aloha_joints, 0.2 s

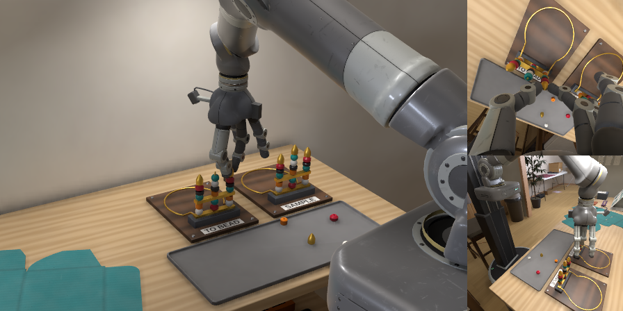R joints -9 62 -41 74 23 70 13, 712 -162 134, 0 0 -100, 34 -94 0, 9, tips 0 -17 176, 30 99 174, 0 15 178, -30 101 173. Torso joints 845. Camera -307 724 782, 68 -60 -42, -65 -76 3
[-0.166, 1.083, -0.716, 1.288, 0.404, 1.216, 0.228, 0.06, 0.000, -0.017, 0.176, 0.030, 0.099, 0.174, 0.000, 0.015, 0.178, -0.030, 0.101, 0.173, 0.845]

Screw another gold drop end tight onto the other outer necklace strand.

[-0.165, 1.079, -0.714, 1.289, 0.400, 1.216, 0.220, 0.05, 0.000, -0.017, 0.175, 0.030, 0.100, 0.173, 0.000, 0.015, 0.177, -0.030, 0.101, 0.174, 0.845]
